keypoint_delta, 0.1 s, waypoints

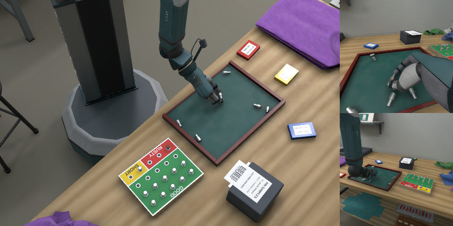R 154 1109 775, 63 76 12, 19 0 -98, 15, tips 15 25 125, 15 66 126, 6 44 73. Camera 1133, -1 84 54, 100 1 0

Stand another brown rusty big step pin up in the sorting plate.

R500487500498500508501500491t500495500i500507500m500500501
